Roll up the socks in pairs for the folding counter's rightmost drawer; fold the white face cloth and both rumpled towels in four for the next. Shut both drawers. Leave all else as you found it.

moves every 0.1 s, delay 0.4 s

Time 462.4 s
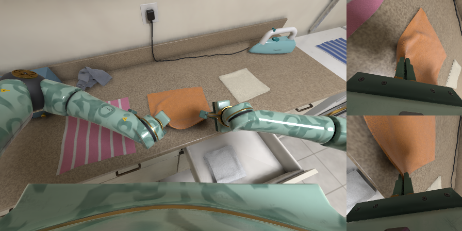C559 R543631330490582556486443581002e615572275 L486631320506581558576459550003e417558305 E500558

hold
hold
R501500499 L500500499
R501501499 L500501499
R502503498 L499502498
R503505498 L499503497
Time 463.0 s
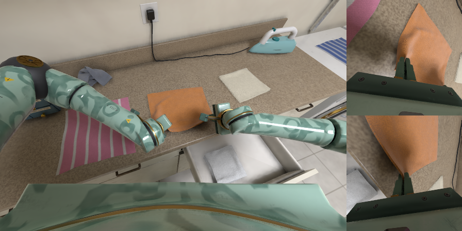C559 R543632329490582556486443581002e615572274 L486631319505582557581463545003e421554307 E500558

R503506497 L498504496
R503506497 L498504496
R504506498501500500500 L498504497
R504506498 L498504497
R503505497 L499504497
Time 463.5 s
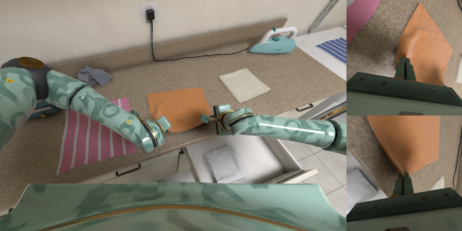C559 R544634328490582556486443581002e616573273 L485633318505582557581463545003e421555307 E500558

R503505498 L499503497
R503504498 L498503497
R502502499
R501501499
L499500499
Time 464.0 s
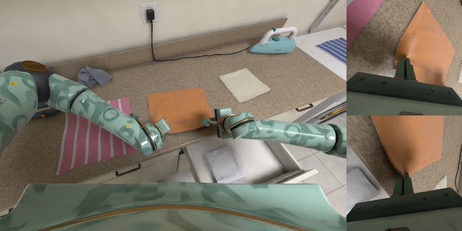C559 R546637327490582556486443581002e617573271 L485635317506582557581463545003e421557307 E500558

hold
hold
hold
R501498500500500500510 L499500500500500501510
R501498500500500500515 L499499499500500501515
R501497499
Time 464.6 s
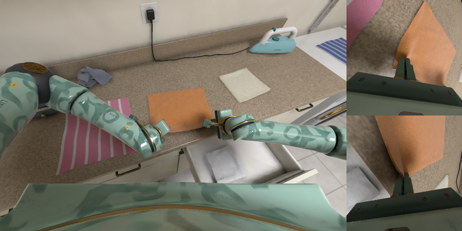C559 R546638326490582556486443581002e617574270 L484636316506582557581463545003e420557306 E500558

R500497496500500499509 L500498499500500500509
R500496494 L500497500
R501497493500501500503 L499496500500500500503
R502497491 L500495499
R502497489500500500500 L500493498
R502497488 L501491497
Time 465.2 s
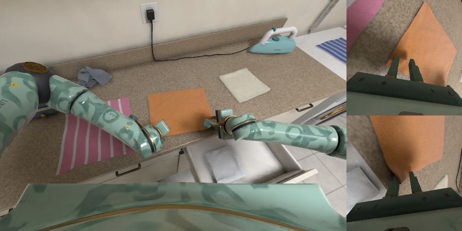C559 R547637325490582556486443581026e617573270 L484635316505582557581463545027e420557307 E500558

R501497489 L501490497
R501498493
L500497499
hold
hold
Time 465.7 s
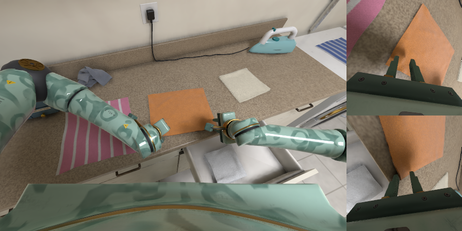C559 R547635320490582556486443581029e619573267 L484632315505582557581463545030e420555307 E500558

R500499500499500500500 L500500500500497498500
R500498501 L499499501499494496500
R499497502499500500500 L499498502498491494500
R499497504498500500500 L499497502497488493500
R499497504497500499500 L499497502497485491500
